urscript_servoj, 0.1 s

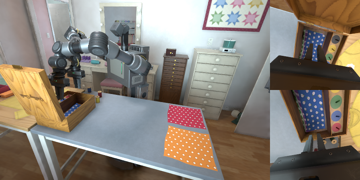R joints 123 -2 -108 94 -67 30 152, 478 21 191, 3 2 -100, 59 -81 0, 15. L joints 121 4 -121 76 -73 26 15, 618 121 190, 15 10 -98, 59 -81 0, 15. Torso joints 658. Base. Camera 735 957 590, -59 -69 -42, -77 64 3
servoj([2.1534, -0.0425, -1.8787, 1.6474, -1.1689, 0.5238, 2.6565]) # right
rq_move(220) # right
servoj([2.1082, 0.0707, -2.1093, 1.3318, -1.2752, 0.4611, 0.2581]) # left
rq_move(220) # left
set_torso([0.658])
set_base([0.000, 0.000, 0.0000])

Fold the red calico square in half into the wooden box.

servoj([2.1625, -0.0585, -1.8620, 1.6415, -1.1759, 0.5371, 2.6708]) # right
servoj([2.1228, 0.0940, -2.1003, 1.3664, -1.2855, 0.4612, 0.2630]) # left
set_base([0.000, 0.000, -0.0001])
